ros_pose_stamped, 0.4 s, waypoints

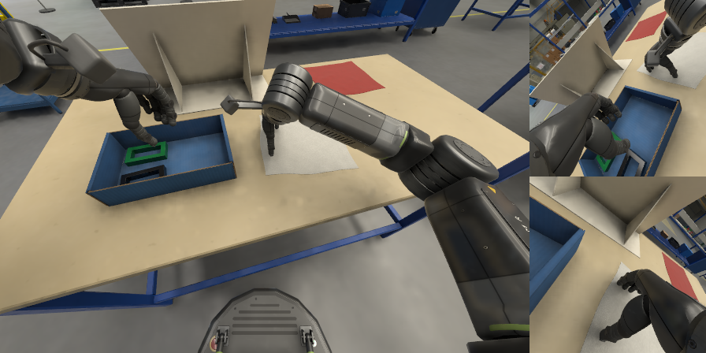R 602 -13 15, 1 0 -100, 100 8 1, 89, tips 15 -5 124, 21 99 125, 4 99 126, -13 99 122, -28 98 105. L 490 207 143, 4 -1 -100, -96 27 -4, 43, tips 15 -18 125, 21 -76 126, 4 -76 125, -13 -77 122, -28 -79 109. Base. Head 0 39. Camera 213 1 373, 58 0 -82, 0 -100 0
right_pose: {position: {x: 0.6015, y: -0.0134, z: 0.0150}, orientation: {x: 0.678, y: 0.735, z: 0.001, w: 0.004}}
right_gripper: {position: 0.0889}
right_thumb: {thumb_x: 0.0155, thumb_y: -0.0050, thumb_z: 0.1244}
right_index: {index_x: 0.0214, index_y: 0.0990, index_z: 0.1252}
right_middle: {middle_x: 0.0039, middle_y: 0.0989, middle_z: 0.1256}
right_ring: {ring_x: -0.0127, ring_y: 0.0989, ring_z: 0.1218}
right_little: {little_x: -0.0277, little_y: 0.0984, little_z: 0.1053}
left_pose: {position: {x: 0.4896, y: 0.2067, z: 0.1427}, orientation: {x: -0.604, y: 0.797, z: -0.015, w: 0.011}}
left_gripper: {position: 0.0433}
left_thumb: {thumb_x: 0.0150, thumb_y: -0.0175, thumb_z: 0.1245}
left_index: {index_x: 0.0209, index_y: -0.0756, index_z: 0.1259}
left_middle: {middle_x: 0.0037, middle_y: -0.0761, middle_z: 0.1254}
left_ring: {ring_x: -0.0128, ring_y: -0.0769, ring_z: 0.1220}
left_little: {little_x: -0.0275, little_y: -0.0787, little_z: 0.1088}
base: {forward: 0.0000, left: 0.0000, turn_left: 0.000}
head: {pan: 0.000, tilt: 0.682}

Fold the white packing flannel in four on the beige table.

right_pose: {position: {x: 0.6096, y: -0.0290, z: 0.0357}, orientation: {x: 0.668, y: 0.744, z: 0.001, w: -0.002}}
right_gripper: {position: 0.0698}
right_thumb: {thumb_x: 0.0152, thumb_y: 0.0058, thumb_z: 0.1256}
right_index: {index_x: 0.0204, index_y: 0.0920, index_z: 0.1268}
right_middle: {middle_x: 0.0036, middle_y: 0.0940, middle_z: 0.1258}
right_ring: {ring_x: -0.0127, ring_y: 0.0932, ring_z: 0.1218}
right_little: {little_x: -0.0276, little_y: 0.0970, little_z: 0.1060}
left_pose: {position: {x: 0.5109, y: 0.1818, z: 0.1425}, orientation: {x: -0.608, y: 0.794, z: -0.015, w: 0.010}}
left_gripper: {position: 0.0436}
left_thumb: {thumb_x: 0.0151, thumb_y: -0.0173, thumb_z: 0.1245}
left_middle: {middle_x: 0.0037, middle_y: -0.0767, middle_z: 0.1254}
left_ring: {ring_x: -0.0128, ring_y: -0.0771, ring_z: 0.1220}
left_little: {little_x: -0.0276, little_y: -0.0789, little_z: 0.1088}
base: {forward: 0.0000, left: -0.0001, turn_left: 0.000}
